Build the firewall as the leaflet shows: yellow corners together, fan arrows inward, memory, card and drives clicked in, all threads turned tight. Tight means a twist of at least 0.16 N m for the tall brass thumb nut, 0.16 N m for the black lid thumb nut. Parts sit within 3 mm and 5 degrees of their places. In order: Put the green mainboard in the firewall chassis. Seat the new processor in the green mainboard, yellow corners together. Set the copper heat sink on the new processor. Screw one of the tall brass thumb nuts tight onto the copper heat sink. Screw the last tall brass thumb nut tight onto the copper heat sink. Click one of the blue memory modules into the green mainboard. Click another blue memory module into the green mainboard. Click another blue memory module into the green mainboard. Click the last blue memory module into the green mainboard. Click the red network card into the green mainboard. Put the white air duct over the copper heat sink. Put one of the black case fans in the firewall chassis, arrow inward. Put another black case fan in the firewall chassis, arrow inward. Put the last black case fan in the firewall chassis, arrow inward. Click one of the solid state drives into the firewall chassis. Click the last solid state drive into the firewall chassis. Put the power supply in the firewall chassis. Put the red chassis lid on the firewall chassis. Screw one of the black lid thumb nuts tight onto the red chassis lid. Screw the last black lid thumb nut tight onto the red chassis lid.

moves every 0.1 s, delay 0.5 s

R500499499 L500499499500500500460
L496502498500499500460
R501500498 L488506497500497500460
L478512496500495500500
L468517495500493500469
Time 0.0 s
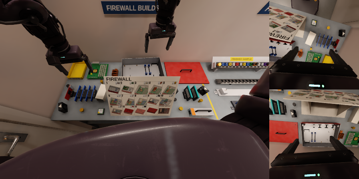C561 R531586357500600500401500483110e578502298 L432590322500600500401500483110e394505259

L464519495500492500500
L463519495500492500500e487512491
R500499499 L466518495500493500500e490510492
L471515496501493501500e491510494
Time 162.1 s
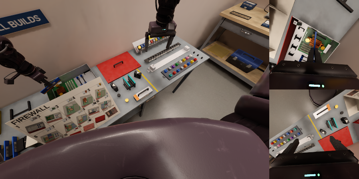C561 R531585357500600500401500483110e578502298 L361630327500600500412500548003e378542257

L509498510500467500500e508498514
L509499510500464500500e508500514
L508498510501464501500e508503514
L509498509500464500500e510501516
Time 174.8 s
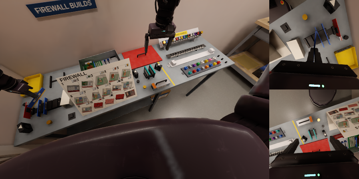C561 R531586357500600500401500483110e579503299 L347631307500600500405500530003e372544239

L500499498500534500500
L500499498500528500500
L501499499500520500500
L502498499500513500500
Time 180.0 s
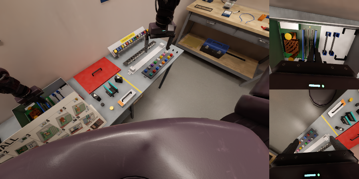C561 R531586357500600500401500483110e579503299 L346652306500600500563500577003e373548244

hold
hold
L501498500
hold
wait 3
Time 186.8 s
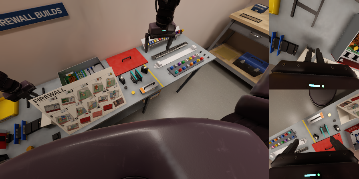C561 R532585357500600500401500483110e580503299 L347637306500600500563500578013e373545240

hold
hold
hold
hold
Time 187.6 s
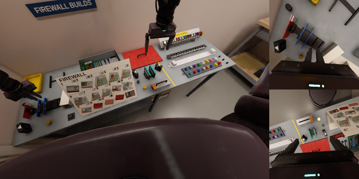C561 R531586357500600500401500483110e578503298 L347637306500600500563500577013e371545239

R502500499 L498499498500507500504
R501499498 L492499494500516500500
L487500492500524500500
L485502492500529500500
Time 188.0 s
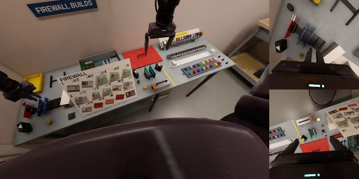C561 R531585357500600500401500483110e579503299 L347637306500600500563500578013e372545240

L488510494500525500500
L492518496500518500500
L497524497500510501500
L500526498
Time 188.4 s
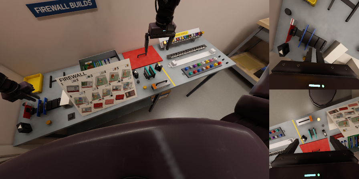C561 R531586357500600500401500483110e579503299 L344637305500600500575500566018e371545239

L501520498
L501511499
L502504499
hold
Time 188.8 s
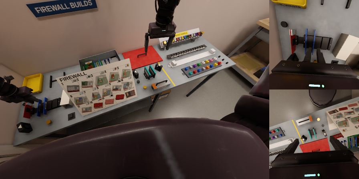C561 R531585357500600500401500483110e579503299 L339645303500600500593500537017e372547242

hold
hold
L501507498
L502515498
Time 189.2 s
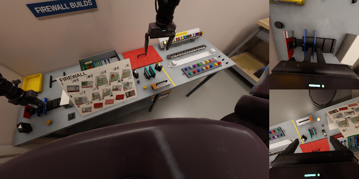C561 R531585357500600500401500483110e579503299 L339652303500600500593500537017e373549244

L502517498500500499500
L502515498501500499483
L502509498
L502502498500500501500
L501498499
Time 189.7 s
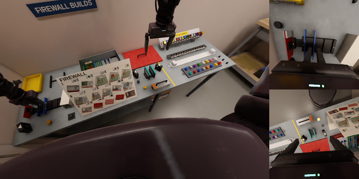C561 R531585357500600500401500483110e579503299 L339654303500600500593501537017e373550245

hold
hold
L501498499
L501492499
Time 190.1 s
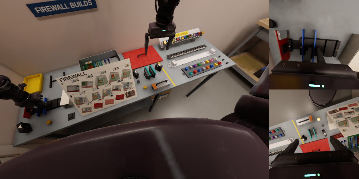C561 R531585357500600500401500483110e579503299 L339660302501600500593499537017e373552246

L502485499
L502476499
L501468498
L501461499e499484495
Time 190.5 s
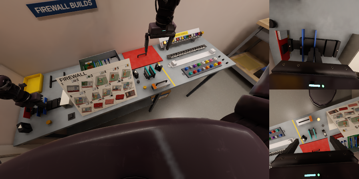C561 R531585357500600500401500483110e579503299 L339660302500600500593500537003e373552246

L502458499e499485495
L503460501500496500500
L504466502499491499500
L507477506499483500500
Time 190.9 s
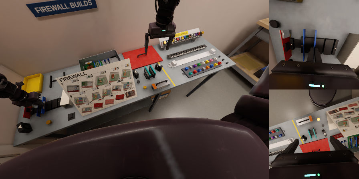C561 R531585357500600500401500483110e579503299 L339652302500600500593500537003e372549242

L510488510500474500500
L513495512500467500500
L514498513500464500500
L514499513500463500500
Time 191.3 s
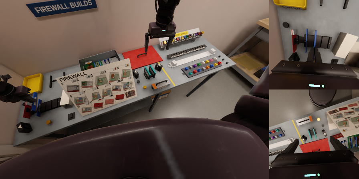C561 R531585357500600500401500483110e579503299 L339635303500600501591500541003e371543239

L514498513500463500500
L514499513500463500500
L514499513500463500500e505499516
L514499513500463500500e505495515
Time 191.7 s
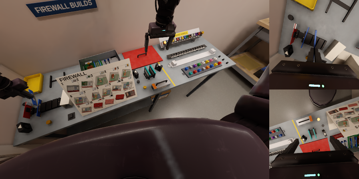C561 R531585357500600500401500483110e579503299 L344630308500600500567500575003e372543242

L514498514500463500500e506497517
L514498513500463500500e506500516
L514499513500463500500e506498515
L514499513500462500500e507499517
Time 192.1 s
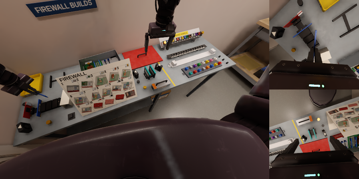C561 R531585357500600500401500483110e579502299 L349631314500600500516500599003e373544247

L513498513500462501500e507500516
L514499513500463500500e507501516
L514498513500463500500e508500517
L514499513500463500500e509501518
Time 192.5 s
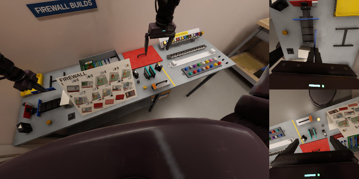C561 R531585357500600500401500483110e579503299 L355631320501600500461500592003e375543252

L514499513500463500500e510498518
L513499513500462500500e511498519
L513498513500463500500e510501517
L514499513500463500500e510501516
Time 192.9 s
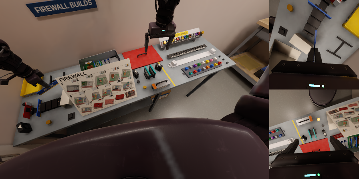C561 R531585357500600500401500483110e579503299 L360631327500600500418500557003e378543257

L514499513500463500500e511501517
L513498512500467500500e510502515
L511498509500472500500e510500514
L508499506500480500500e509499512
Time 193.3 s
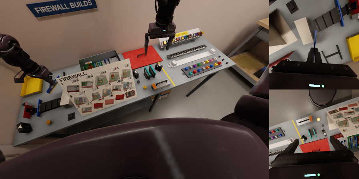C561 R531586357500600500401500483110e579503298 L365631333500600500400500503003e381542263

L505498503500487500500
L503499500
hold
hold
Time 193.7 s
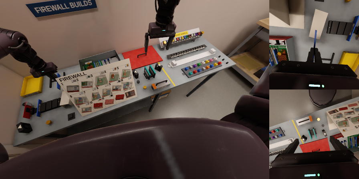C561 R531585357500600500401500483110e579502298 L371630339500600500412500453003e384542268

hold
L501499499500499501500
hold
L502498498 B505497494
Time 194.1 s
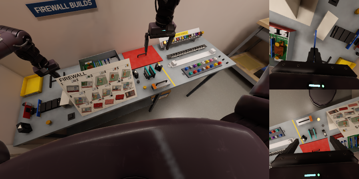C561 R531585357500600500401500483110e579502298 L372630341501600500421500439003e385542270

B515492484
B525487473
B532483464
L504501504 B536480459
B537480458
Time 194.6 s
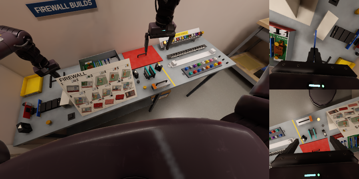C561 R531585357500600500401500483110e579502299 L372630341500600500421500439003e386542271

B534481461
B529484467
B522488476
L500498495501500499500 B512494486
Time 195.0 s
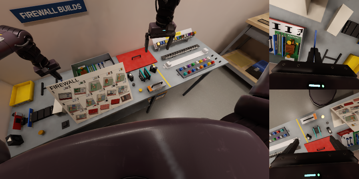C561 R532586358500600500401500483110e581503301 L373631342500600500421500439003e389542276

hold
hold
hold
hold
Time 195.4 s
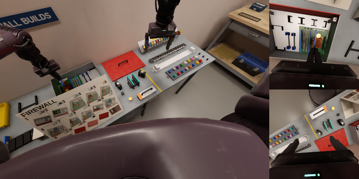C561 R531585356500600500401500483110e579502297 L372630340500600499421499439003e385541270

hold
hold
hold
hold
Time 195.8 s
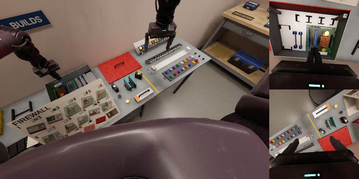C561 R531585356500600500401500483110e579502297 L372630340500600500421500439003e384541268

hold
hold
L503506499
L505515500500501501500
